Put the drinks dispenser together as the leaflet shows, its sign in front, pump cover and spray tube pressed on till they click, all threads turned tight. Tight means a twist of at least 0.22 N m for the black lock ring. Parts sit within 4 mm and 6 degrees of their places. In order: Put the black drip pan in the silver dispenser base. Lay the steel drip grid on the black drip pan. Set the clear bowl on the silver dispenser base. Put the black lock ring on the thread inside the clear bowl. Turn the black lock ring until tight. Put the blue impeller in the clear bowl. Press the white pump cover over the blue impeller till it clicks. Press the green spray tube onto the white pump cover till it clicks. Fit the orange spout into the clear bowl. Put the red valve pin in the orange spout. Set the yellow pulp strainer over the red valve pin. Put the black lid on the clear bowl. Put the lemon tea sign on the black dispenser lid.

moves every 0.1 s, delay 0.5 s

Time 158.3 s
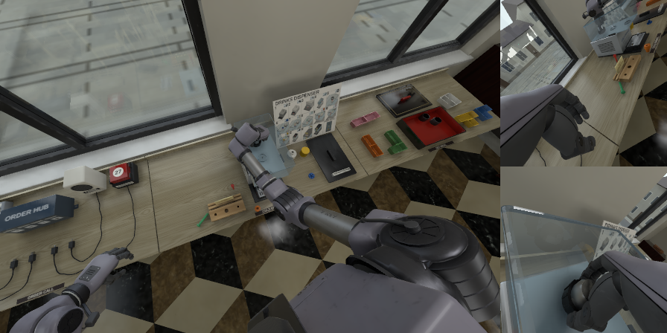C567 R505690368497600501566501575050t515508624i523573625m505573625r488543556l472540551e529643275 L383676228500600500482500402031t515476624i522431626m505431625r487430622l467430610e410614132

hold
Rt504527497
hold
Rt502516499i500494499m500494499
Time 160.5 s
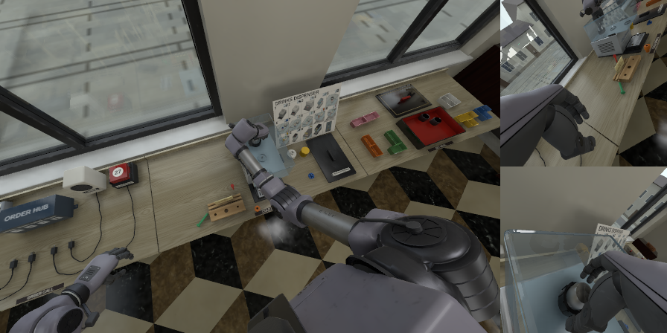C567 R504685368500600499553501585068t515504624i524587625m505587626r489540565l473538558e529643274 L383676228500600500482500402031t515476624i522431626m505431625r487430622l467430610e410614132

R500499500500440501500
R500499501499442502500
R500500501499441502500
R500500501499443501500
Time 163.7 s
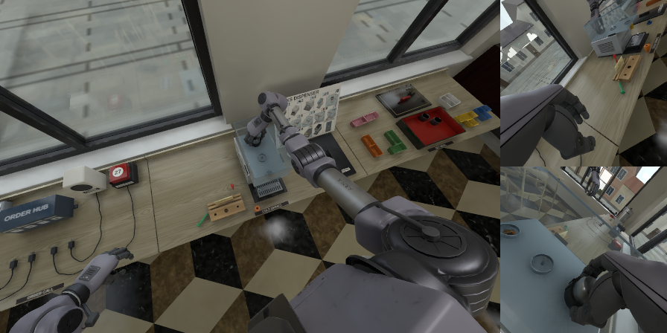C567 R504690368500600500413500451050t515518624i524583625m505584625r489540563l473537557e543624307 L383676228500600500482500402031t515476624i522431626m505431625r487430622l467430610e410614132

R501500501500528500500
R500500501500544500500t501522495r500501498l500501498
R501500501501553500500
R501500502501556500500
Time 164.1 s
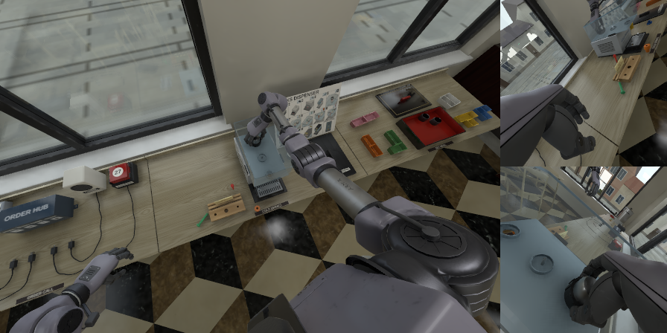C567 R504690368500600500412500452050t515518624i524583625m505583625r489540559l473538554e543624307 L383676228500600500482500402031t515476624i522431626m505431625r487430622l467430610e410614132

R500500502501556500500r500502499l500501499
R501500502501555500500
R501500503501555500500
R501500503501554500500
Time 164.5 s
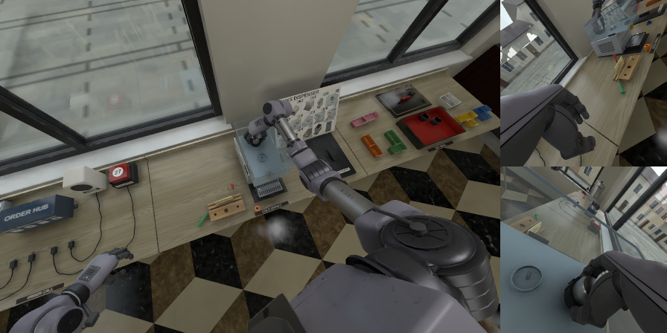C567 R504690367501600499400501498050t515518624i524583625m505583625r488541557l473539552e552635298 L383676228500600500482500402031t515476624i522431626m505431625r487430622l467430610e410614132

R502500503501555499500
R502500503501555498500
R502500503501556498500
R503500503501554499500t499524495i500490499m500492499
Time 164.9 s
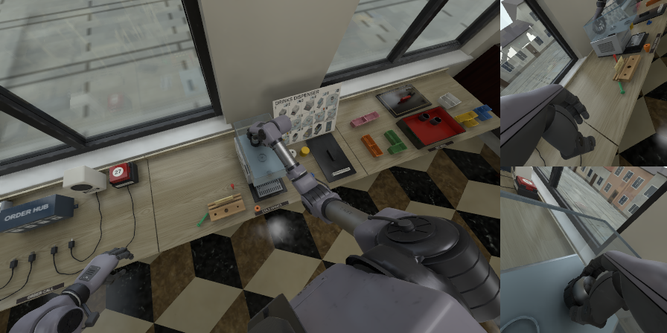C567 R504690367500600499429501571050t516518624i524583625m505583625r488543556l472540551e555647280 L383676228500600500482500402031t515476624i522431626m505431625r487430622l467430610e410614132

R503500502500555499500
R503500502500555498500
R503500502500555498500
R504500501500554498500
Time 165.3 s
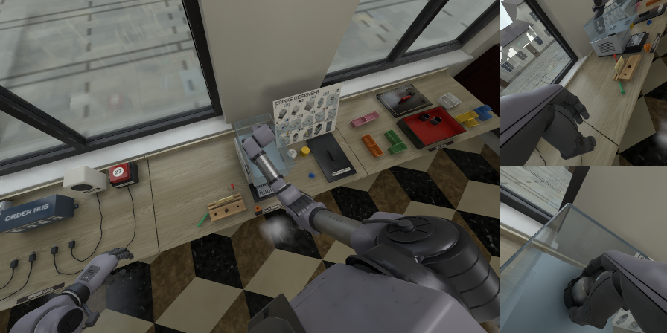C567 R504690367499600499502501600050t516516624i524581625m505581625r488543555l472540551e541649270 L383676228500600500482500402031t515476624i522431626m505431625r487430622l467430610e410614132

R504500501499544498500
R504499500499530499500t504524495i500492499
R505499500500516499500
R504500500500507499500
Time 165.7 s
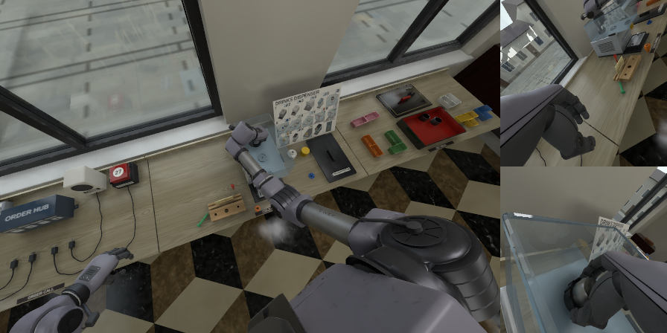C567 R503690367498600500573501568050t513516624i524581625m505581625r488543555l472540551e527642277 L383676228500600500482500402031t515476624i522431626m505431625r487430622l467430610e410614132

hold
hold
R502499500t503521496i500493499m500493498
R501499501500500500500t501509499i500497500m500497500
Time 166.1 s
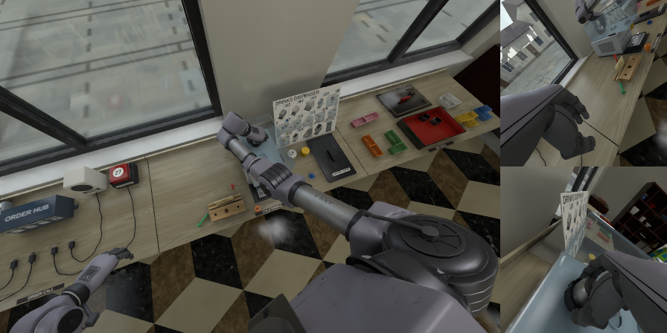C567 R504690368499600500598501519050t513516624i524580625m505581625r488543555l472540551e517627291 L383676228500600500482500402031t515476624i522431626m505431625r487430622l467430610e410614132

Rt500499500i500500501m500500501
Ri500501500m500501500
hold
R501499500t500501500i500501500m500501500
R501495500500498500500t500499500i500503500m500503500
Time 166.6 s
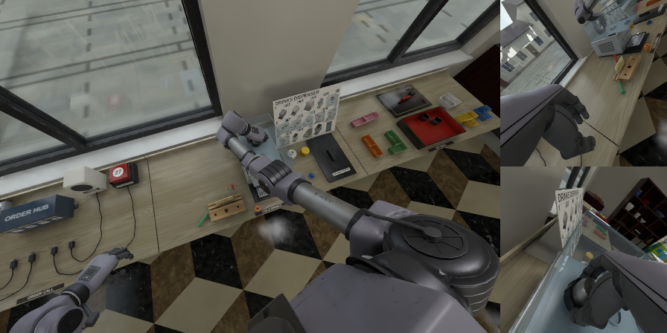C567 R503690368499600500599501516050t514516624i524581625m505581625r488543555l472540551e516625293 L383676228500600500482500402031t515476624i522431626m505431625r487430622l467430610e410614132

R502491500500492499500t500494500i501506500m500506500r500499502l500499502
R502490500500477499500t501492500r500498506l500499504
R501492499499462500500t501492500i500503500r500497506l501498505
R500496498499454500500t501497500m500500499r500498507l500498505
R500499499500450500500t500501500m500499500r500499505l500499504
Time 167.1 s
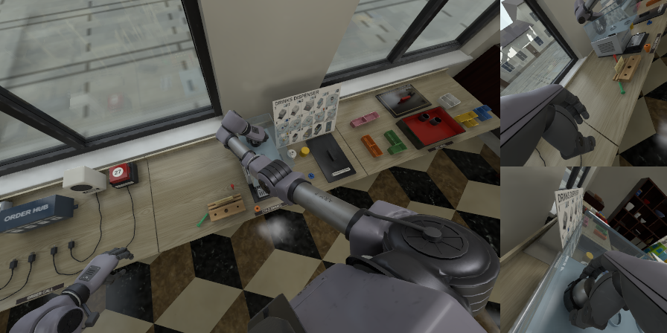C567 R504690368499600500599501516055t514513624i524582625m505582626r488543555l472540551e516625293 L383676228500600500482500402031t515476624i522431626m505431625r487430622l467430610e410614132

R500500500501449500500l500500503
R501500500501448501500t500502500
R500500500500447501500r500500501l500500501
R500500500500447500500
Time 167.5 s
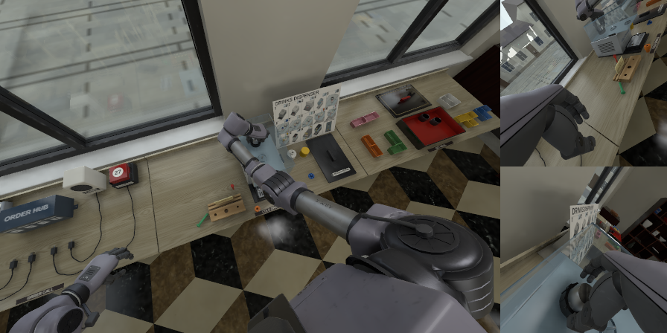C567 R504686368500600499589501546068t515505625i524588625m505588626r488541561l473539555e521634284 L383676228500600500482500402031t515476624i522431626m505431625r487430622l467430610e410614132

R500500501501447501500
R500500501500448501500
R500500501499447501500
R499500501499448501500
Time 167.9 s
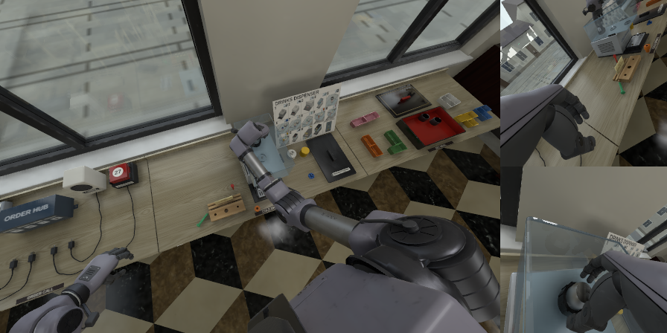C567 R504686368500600499533501594067t515506625i524588625m505587625r489540565l473538559e533646272 L383676228500600500482500402031t515476624i522431626m505431625r487430622l467430610e410614132

R500500500499447501500
R500500500499447501500
R500500501499448501500
R499499501499448501500
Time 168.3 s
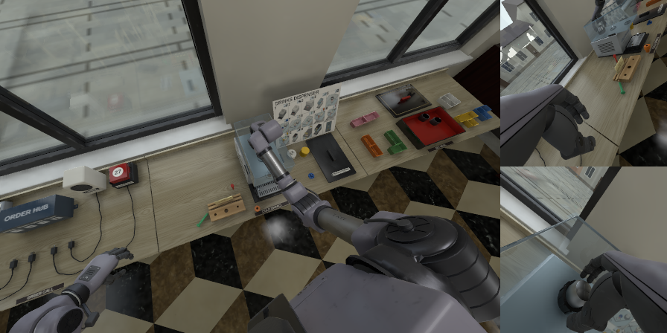C567 R504686368501600500457501590066t515506625i524588625m505587625r489540566l473538559e548649273 L383676228500600500482500402031t515476624i522431626m505431625r487430622l467430610e410614132

R500501501498450501500
R500504501498453500500
R499507499499469500500
R499510498499486500500
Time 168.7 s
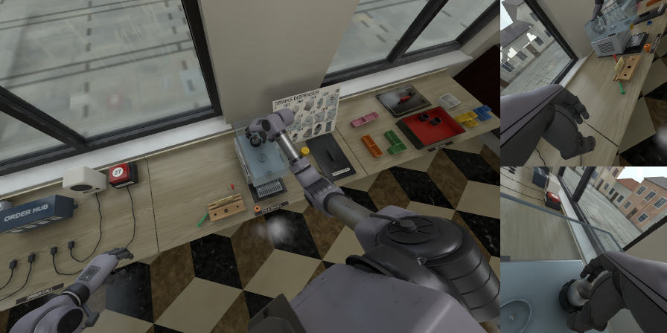C567 R504686368502600501406501534066t515506625i524588625m505587625r489540566l473538559e557643287 L383676228500600500482500402031t515476624i522431626m505431625r487430622l467430610e410614132

R500510498
R500504500500500500500
hold
hold
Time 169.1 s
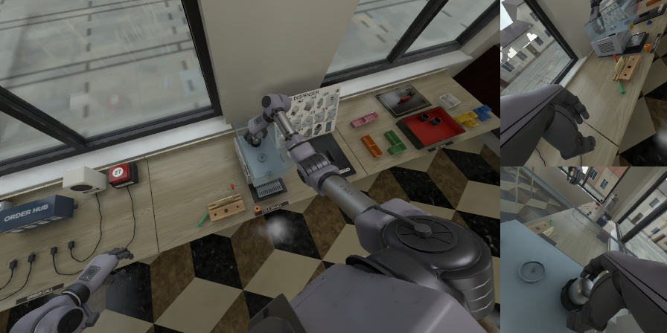C567 R505687368501600501407501462066t515506625i524588625m505587625r489540566l473538559e547629304 L383676228500600500482500402031t515476624i522431626m505431625r487430622l467430610e410614132

Rm500499500
Rt500503500i500496500m500496500
Rt500504500i500495500m500495500
Rt500504500i500495500m500495500
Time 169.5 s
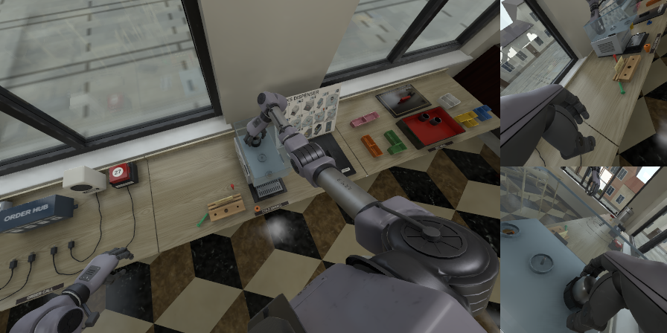C567 R504690368500600500413500451066t515506625i524588625m505587625r489540566l473538559e542624307 L383676228500600500482500402031t515476624i522431626m505431625r487430622l467430610e410614132

Rt500504500i500499500m500499500
Rt500504500i500501500
Rt500504500i500501500m500501500
Rt500504500
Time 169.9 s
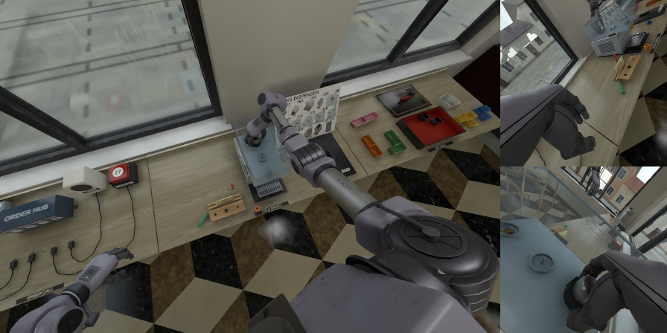C567 R504690368500600500413500451063t515507625i524586625m505585625r489540566l473538559e543624307 L383676228500600500482500402031t515476624i522431626m505431625r487430622l467430610e410614132

Rt500504500
Rt500504500
Rt500505499i500497500m500496499
Rt501513498i499492500m500492499r500500497l500500498
Rt502521496i499488499m500488498
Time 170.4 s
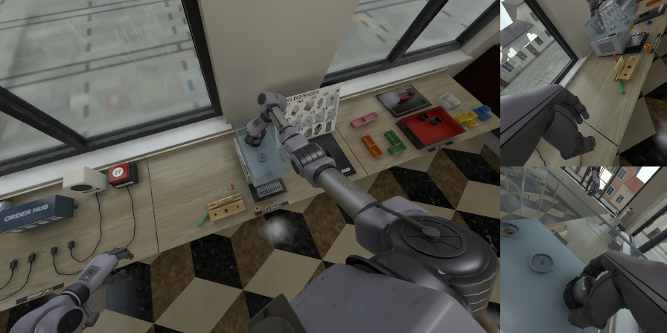C567 R504690368500600500413500451056t515514625i524585625m505584626r489540566l473538559e543624307 L383676228500600500482500402031t515476624i522431626m505431625r487430622l467430610e410614132

Rt502521496i499488499m500489498r500500497l500500497
Rt503522495i499486498m500488497r500500497
Rt504522495r500500497l500500498
Rr500500497l500500498
R501500499500505500500i499487499m500489498r500501497l500500498
R501500499500512500500
R501500499500526500500r500501497l500501498
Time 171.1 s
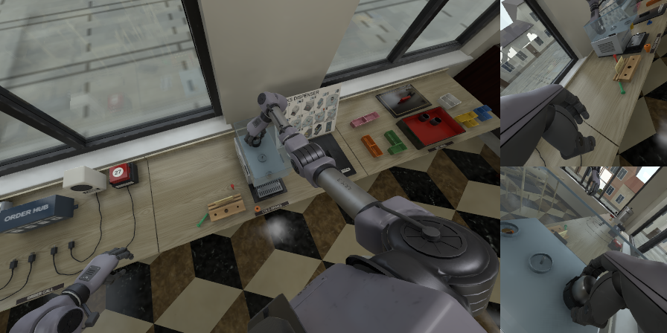C567 R504690368500600500413500451048t514518624i524583625m505580625r489540563l473538557e543624307 L383676228500600500482500402031t515476624i522431626m505431625r487430622l467430610e410614132

R501500499499542500500
R501500499500552500500
R500501499500556500500t504522495r500501499l500501498
R500500499501555501500
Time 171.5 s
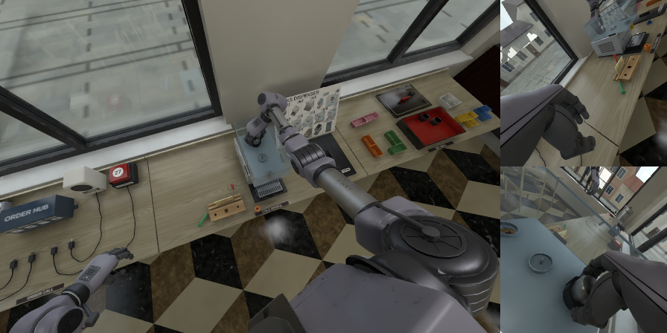C567 R504690368500600500411501454048t514518624i524582625m505580625r489540559l473538554e543625307 L383676228500600500482500402031t515476624i522431626m505431625r487430622l467430610e410614132

R499500500501555501500
R499500500501556500500
R499500501501555500500
R499500501501554500500
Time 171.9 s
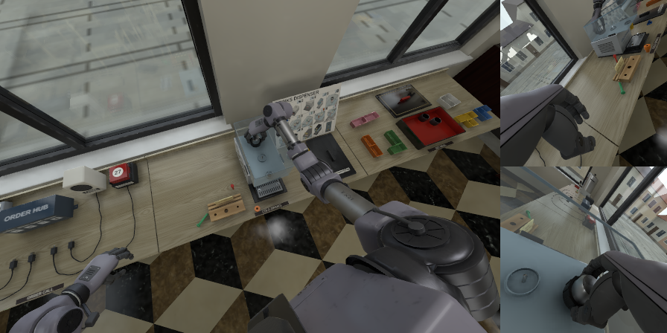C567 R504690368501600500400501506047t514519624i524582625m505580625r488541556l473539553e554638294 L383676228500600500482500402031t515476624i522431626m505431625r487430622l467430610e410614132

R499500501501554500500
R499500502501554499500
R499500502501555499500
R499500503501555499500t502524495i499491499m500493498r500501500l500501500
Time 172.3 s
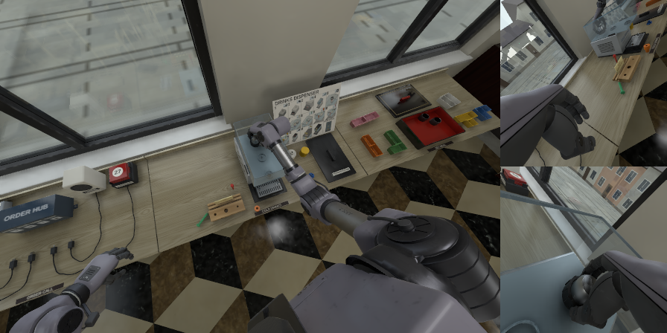C567 R505690367501600499436501577047t516518624i524581625m505579625r488542556l472539551e552648277 L383676228500600500482500402031t515476624i522431626m505431625r487430622l467430610e410614132

R500500503500556499500
R500500503500555499500
R501500503501553499500
R501499503501545499500
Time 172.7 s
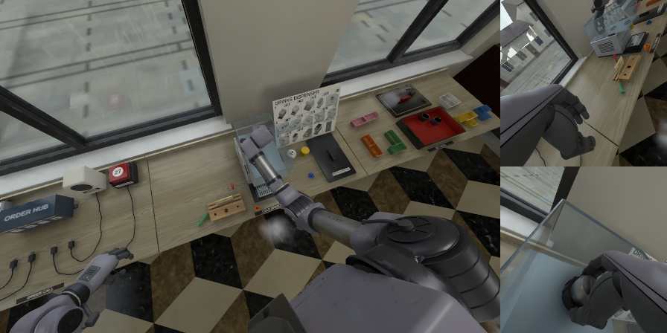C567 R504691367499600499510501599047t515516624i523580625m505577625r488542556l472539551e538648270 L383676228500600500482500402031t515476624i522431626m505431625r487430622l467430610e410614132

R502499503500532499500t507525495m500493499
R503499503500519499500
hold
R503499503
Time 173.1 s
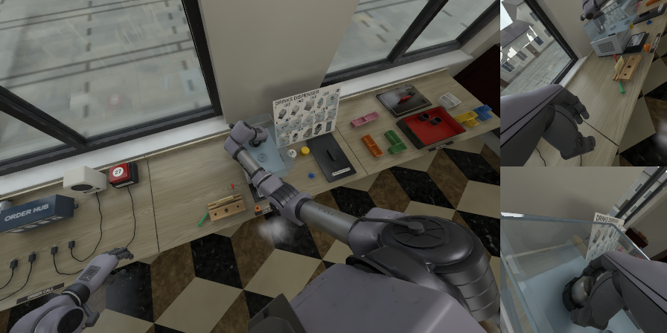C567 R504691367499600499579502562047t513516624i523579625m505577625r488543556l472540551e524638280 L383676228500600500482500402031t515476624i522431626m505431625r487430622l467430610e410614132

hold
Rt506523496i499492499m500494499
R502499502t503510499i500496500m500497500
R501499501t499500500i500501500m500501500
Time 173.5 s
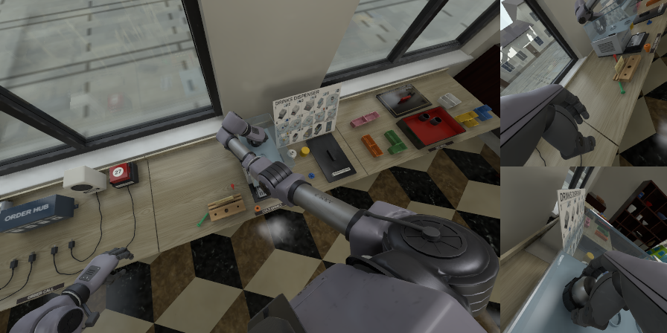C567 R504691367500600500599501517047t512516624i523579625m505578625r488543556l472540551e516625292 L383676228500600500482500402031t515476624i522431626m505431625r487430622l467430610e410614132

R501499501500500500500t500499500
Ri500501500
Rt501500500i500501500m500501500
Rt500499500i500502500m500502500
R500497501500498500500t501495500i501505500m500506500r500499502l500499501
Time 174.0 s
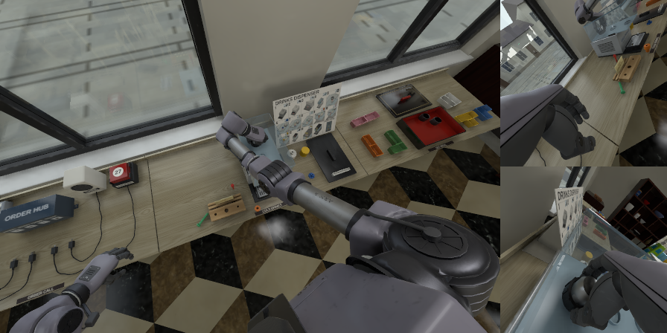C567 R504691367500600500599500516048t514515624i523579625m505578625r488543556l472540551e516625292 L383676228500600500482500402031t515476624i522431626m505431625r487430622l467430610e410614132

R501492502501495500500t502491500i501508500m500508500r500499505l500499504
R501490502501483500500i501505500r500497507l501498505
R500491500500467500500t501497500r500498507l501498506
R500495499500455500500t500501500l500499504
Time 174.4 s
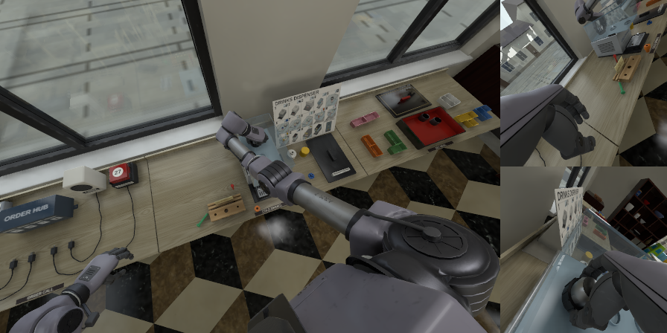C567 R504691367500600499599501516052t513513624i524581625m505579625r488543556l472540551e516625292 L383676228500600500482500402031t515476624i522431626m505431625r487430622l467430610e410614132

R501498499500450500500r500500503l500500503
R501500500500448500500t500501500
R500500500500447500500
R500500500501448500500
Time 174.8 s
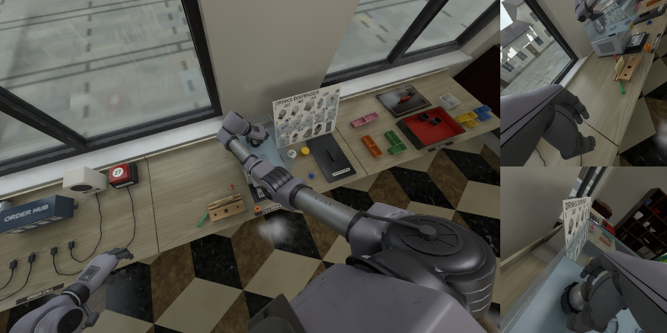C567 R504687368499600500594500534068t515505624i524588625m505587625r489541562l473538555e518629289 L383676228500600500482500402031t515476624i522431626m505431625r487430622l467430610e410614132

R500500500501448501500
R500500500500448501500
R500500501500447501500
R500500501500447501500
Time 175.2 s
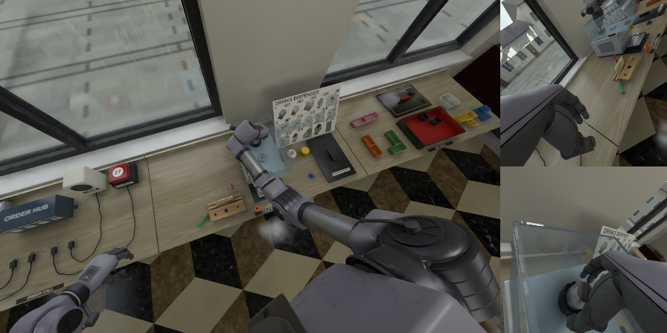C567 R504686368500600499546501589066t515506624i524588625m505587625r489540566l473538559e528643275 L383676228500600500482500402031t515476624i522431626m505431625r487430622l467430610e410614132

R500500501500447501500
R499499500499448501500
R499500500499448501500
R500499501499447501500
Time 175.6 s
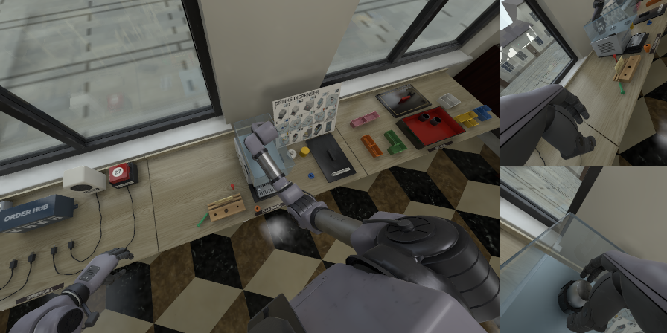C567 R504686367501600500472501596066t515506624i524588625m505587625r489540566l473538559e543649271 L383676228500600500482500402031t515476624i522431626m505431625r487430622l467430610e410614132

R500499501498448501500
R500501501498449501500
R500504501499452501500
R499506499499463501500
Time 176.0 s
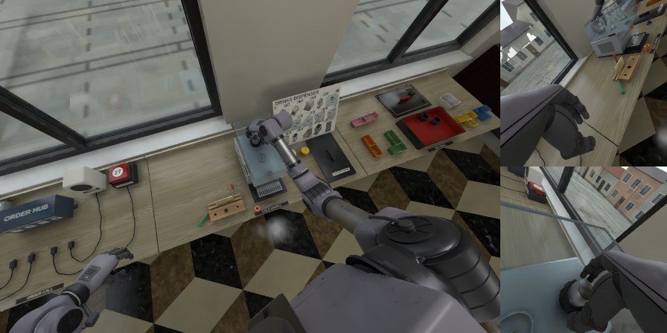C567 R504686367502600501413501548066t515506624i524588625m505587625r489540566l473538559e555646281 L383676228500600500482500402031t515476624i522431626m505431625r487430622l467430610e410614132

R499509499499480500500
R500510499
hold
R500501500500500500500
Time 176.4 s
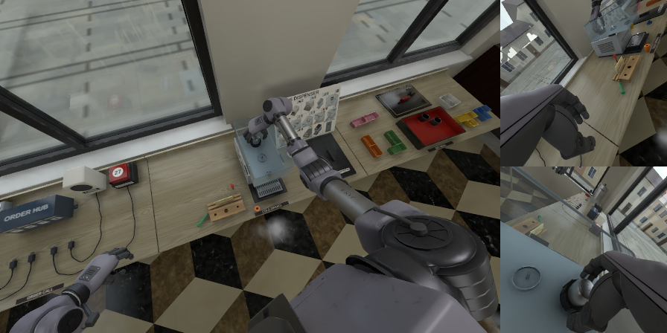C567 R504687368501600501403501476066t515506624i524588625m505587625r489540566l473538559e552634298 L383676228500600500482500402031t515476624i522431626m505431625r487430622l467430610e410614132

hold
hold
Rt500504500i500497500m500497500
Rt500506500i500495500m500495500
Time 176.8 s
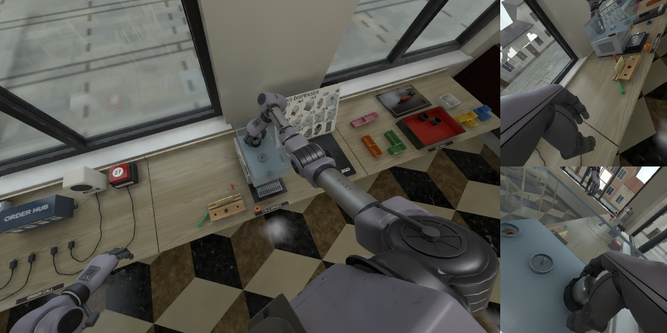C567 R504691367500600500413500451066t515506624i524588625m505587625r489540566l473538559e543624307 L383676228500600500482500402031t515476624i522431626m505431625r487430622l467430610e410614132

Rm500495500
Rt500505500i500495500m500495500
Rt500504500i500495500m500500501
Rt500504500i500495500m500501500
Ri500499500m500498499
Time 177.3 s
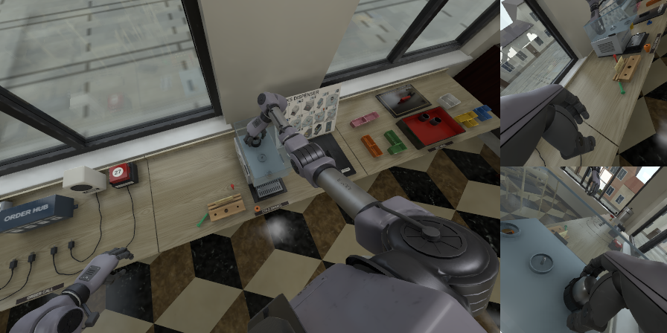C567 R504691368500600500413500451063t515508624i524586625m505586625r489540566l473538559e542624307 L383676228500600500482500402031t515476624i522431626m505431625r487430622l467430610e410614132

Rt501512499i500495500m500493499r500500498l500500499
Rt502520497i499490499m500489498r500500497l500500497
Rt502522496i499488499m500489498
Rt502523495i499487498m500488497r500500497
Rt502523496i499486498m500488498r500500497l500500498
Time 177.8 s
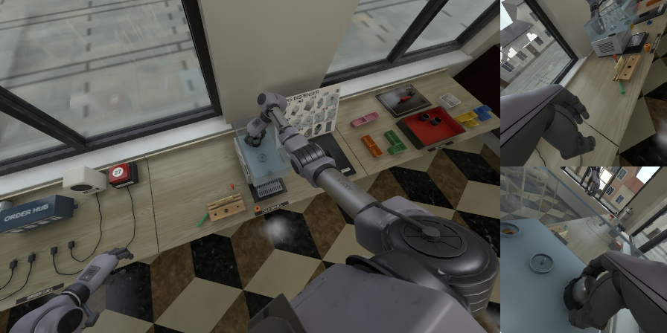C567 R504691367500600500413500451054t515513624i524581625m505583626r489540566l473538559e543624307 L383676228500600500482500402031t515476624i522431626m505431625r487430622l467430610e410614132

Rl500500498
Rr500500497l500500498
R500500501500503500500i499487498l500501498
R500500501500510500500
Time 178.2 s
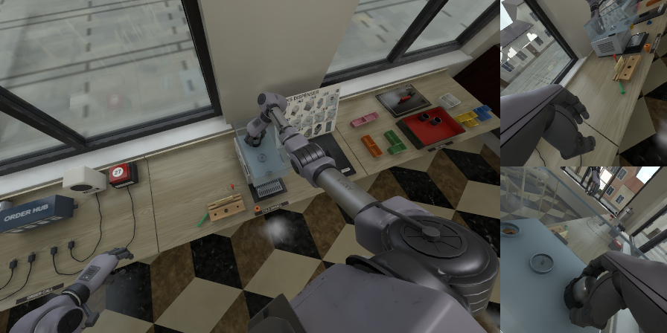C567 R504691367500600500413500451051t515515624i524581626m505581625r489540563l473538556e543624307 L383676228500600500482500402031t515476624i522431626m505431625r487430622l467430610e410614132

R500501501500522500500r500501498l500501498
R500501501500538500500
R500500501501550500500
R501500500501555500500t500524495r500501499l500501499
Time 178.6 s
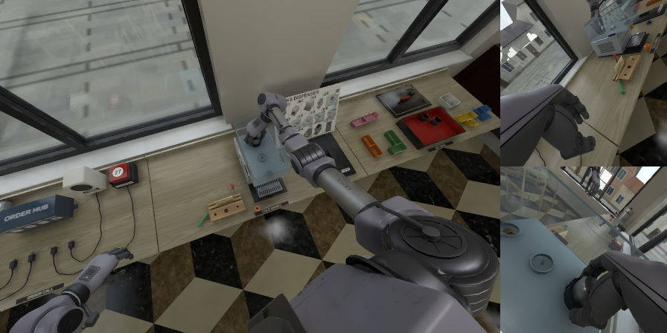C567 R504691367500600500412500452050t515515624i523580625m505580625r489540559l473538554e543624307 L383676228500600500482500402031t515476624i522431626m505431625r487430622l467430610e410614132

R500501501500554500500
R500501501500555500500
R501500502501555500500
R501500502501556500500
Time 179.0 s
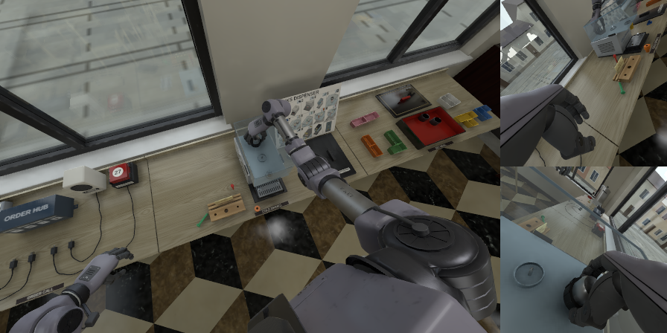C567 R504691367501600499400501491050t516515624i524580625m505580625r488541557l473539552e550633300 L383676228500600500482500402031t515476624i522431626m505431625r487430622l467430610e410614132

R501500502501549500500
R501500502502537499500
R501500502501528499500
R502500502500524499500
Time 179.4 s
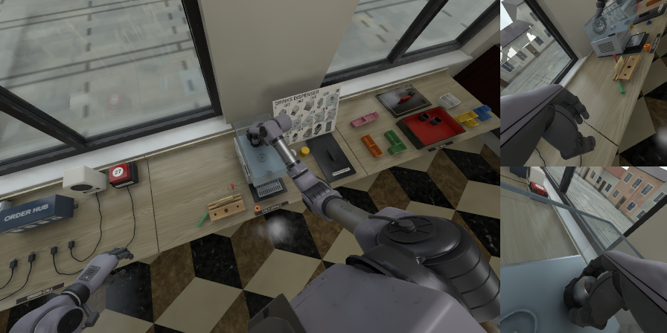C567 R504691367500600498424501565050t515515624i523580625m505580625r488542556l472540551e555646282 L383676228500600500482500402031t515476624i522431626m505431625r487430622l467430610e410614132

R502500502500524499500
R502500502501524499500
R502500502501524499500
R502500502500524499500
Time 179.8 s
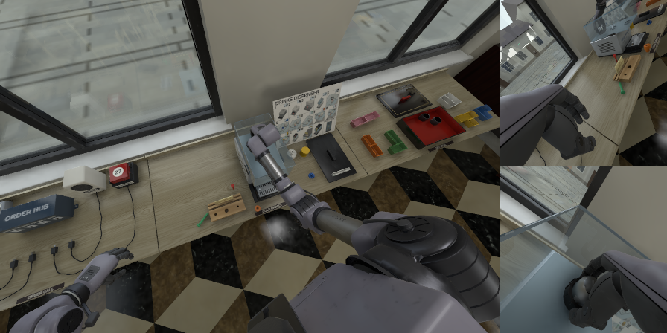C567 R504691367499600499478500598050t515514624i523579625m505579625r488542556l472540551e545649271 L383676228500600500482500402031t515476624i522431626m505431625r487430622l467430610e410614132

R502500502500524499500t500525496i499489499m500491498r500501499
R503500501500524499500
R503500501500524499500
R503500501500524499500
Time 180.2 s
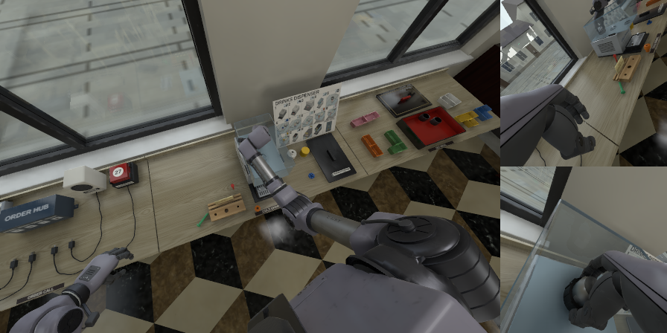C567 R504691367499600500513500599050t515514624i523579625m505579625r488542556l472540551e538648270 L383676228500600500482500402031t515476624i522431626m505431625r487430622l467430610e410614132

R503500500500524499500t504526496i500491499
R504500500500524499500t506527495
R505500499500522499500t505524495m500488497
R502500499500498500500
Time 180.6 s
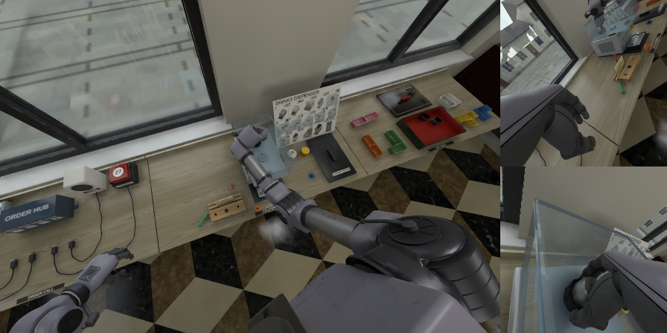C567 R503691367499600500546501589051t513513624i523578625m505579625r488543556l472540551e531645272 L383676228500600500482500402031t515476624i522431626m505431625r487430622l467430610e410614132

Rt509524496
hold
hold
hold
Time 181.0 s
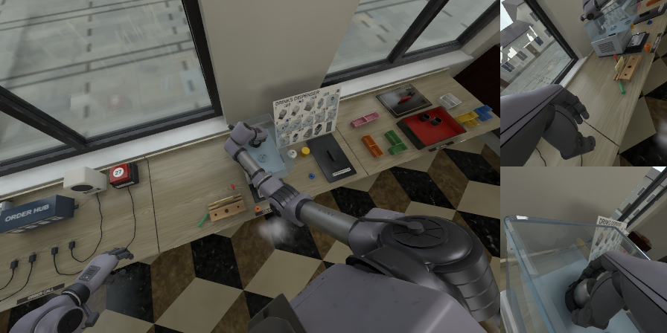C567 R503691368499600501572501570049t510515624i523577625m505581626r488543555l472540551e526641277 L383676228500600500482500402031t515476624i522431626m505431625r487430622l467430610e410614132

R502500500500506499500
R502500500500510499500
R502500499500512500500
R502500499499512500500
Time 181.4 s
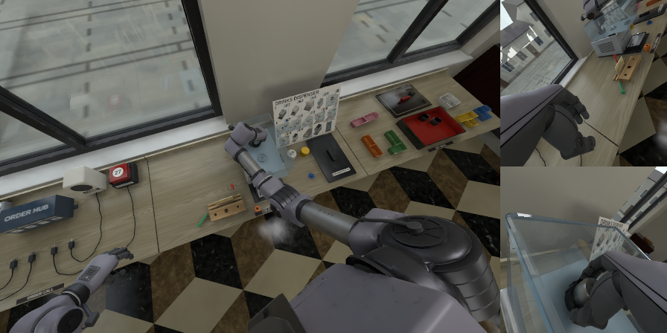C567 R503691368498600500567501574048t513515624i523577625m505580625r488543555l472540551e526641277 L383676228500600500482500402031t515476624i522431626m505431625r487430622l467430610e410614132

R502501499499509500500t510524495
hold
Rt513524495
hold
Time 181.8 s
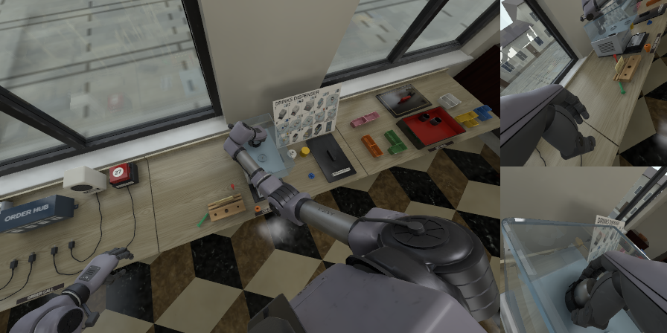C567 R503691368499600501572500569048t511515624i523577625m505581625r488543555l472540551e525640278 L383676228500600500482500402031t515476624i522431626m505431625r487430622l467430610e410614132

R502500498t510518497i499493499m499490498
R501500499t503506500i500497500m500497500
R499500501500501500500t498500500i500499500m500501500
R498500501t498500500i500499500
Rt499500500i500500499m500501500
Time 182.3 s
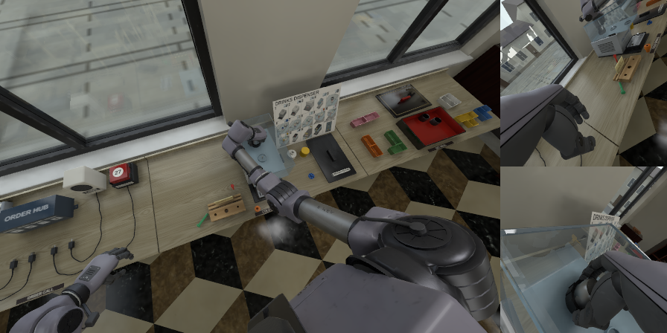C567 R503691368498600501577501564049t509515624i523577625m505581625r488543555l472540551e523638280 L383676228500600500482500402031t515476624i522431626m505431625r487430622l467430610e410614132

Ri500501500m500501500
R499498500t501498500i500502500m500503500
R500486500t503493500i501506500m500507500r500499503l500499502
R500471500t504493500i501507500m500508500r500497506l500499504
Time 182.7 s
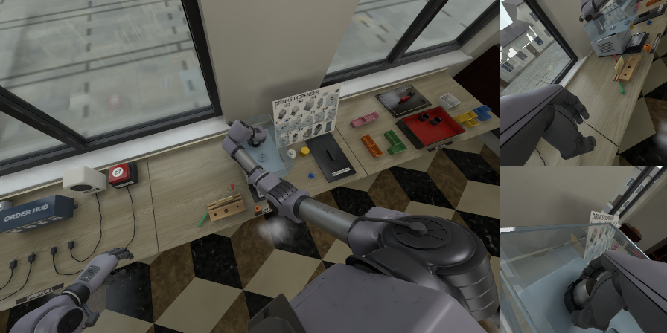C567 R503691368499600501577501563052t510513624i523579626m505581626r488543555l472540551e523638280 L383676228500600500482500402031t515476624i522431626m505431625r487430622l467430610e410614132

R500455500t504495500m500504500r500497507l500499504
R500446500t503499500i500502500r500499506l500499505
R500440501t502500500m500498500r500500504l500499504
R500439501m500497500r500500503l500499503
